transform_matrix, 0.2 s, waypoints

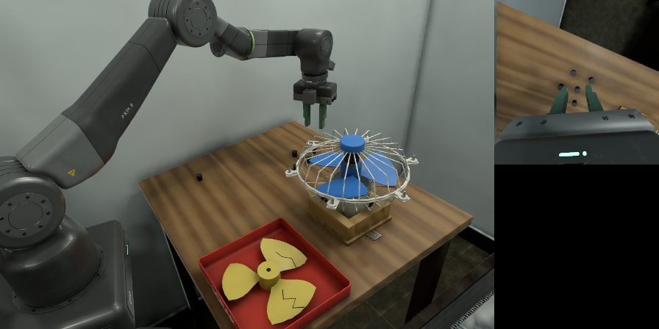R 741 261 110, 0 -1 -100, 61 -79 0, 33. Camera 308 -524 571, 22 81 -55, 94 -33 -11
matrix: 0.792 0.611 -0.004 0.741 0.611 -0.792 -0.007 0.261 -0.008 0.003 -1.000 0.110; gripper: 0.033

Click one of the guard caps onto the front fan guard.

matrix: 0.751 0.660 0.002 0.744 0.660 -0.751 -0.003 0.273 0.000 0.003 -1.000 0.065
